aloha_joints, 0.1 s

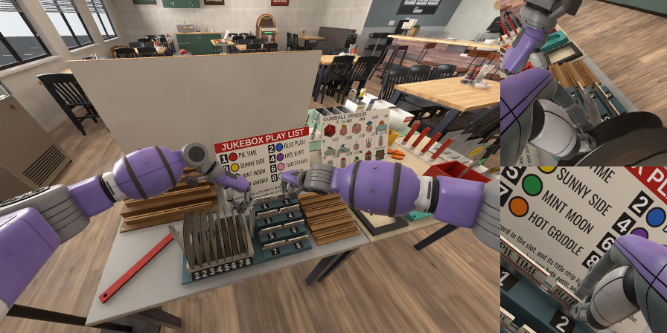R joints 94 37 -103 92 41 -39 55, 558 -86 133, 6 1 -100, 89 44 6, 0, tips 16 39 124, 21 54 125, 4 52 126, -12 50 122. L joints 74 42 -68 90 102 -63 -36, 442 74 178, -27 -12 -95, -26 97 -5, 0, tips 16 -41 125, 22 -54 126, 5 -54 125, -13 -52 122. Torso joints 483. Base. Head 6 42. Camera 142 9 640, 73 8 -67, 11 -99 0
[1.297, 0.734, -1.183, 1.576, 1.775, -1.098, -0.628, 0.00, 0.016, -0.041, 0.125, 0.022, -0.054, 0.126, 0.005, -0.054, 0.125, -0.013, -0.052, 0.122, 1.639, 0.652, -1.806, 1.612, 0.708, -0.677, 0.952, 0.00, 0.016, 0.039, 0.124, 0.021, 0.054, 0.125, 0.004, 0.052, 0.126, -0.012, 0.050, 0.122, 0.483, 0.000, 0.000, 0.000, 0.107, 0.739]

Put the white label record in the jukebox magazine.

[1.297, 0.733, -1.183, 1.575, 1.775, -1.098, -0.629, 0.00, 0.016, -0.040, 0.125, 0.022, -0.056, 0.126, 0.005, -0.055, 0.125, -0.013, -0.053, 0.122, 1.640, 0.652, -1.806, 1.613, 0.708, -0.678, 0.952, 0.01, 0.016, 0.038, 0.124, 0.021, 0.055, 0.125, 0.004, 0.054, 0.126, -0.013, 0.052, 0.122, 0.483, 0.000, 0.000, 0.000, 0.106, 0.738]
